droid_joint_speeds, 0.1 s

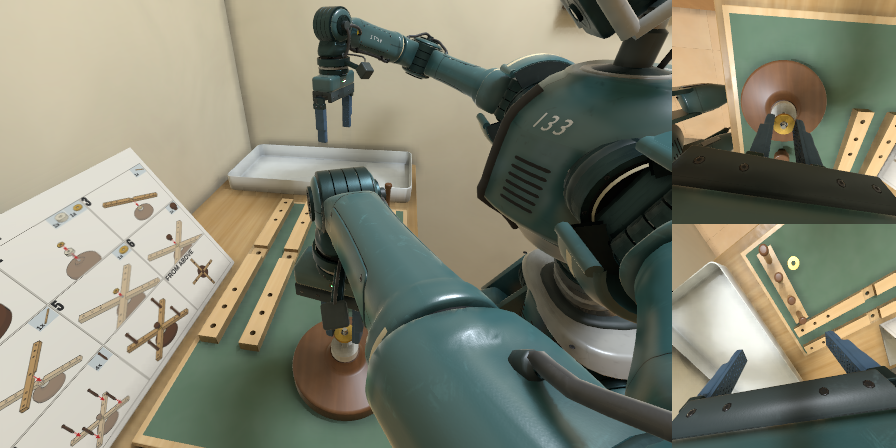R joints 104 53 -83 101 -77 106 -110, 442 -250 231, -1 0 -100, 32 95 0, 110. L joints 110 56 -110 127 -83 80 -31, 355 207 104, 0 0 -100, 98 -18 0, 27. Torso joints 377. Base. Camera 314 478 474, 15 -81 -57, -99 -16 -2

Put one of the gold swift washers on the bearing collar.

[0.00, 0.00, 0.00, 0.00, 0.00, 0.00, 0.00, 0.00, -0.16, -0.01, -0.08, -0.01, -0.19, -0.12, 0.02, 1.00, 0.000, 0.000, 0.000, 0.00]
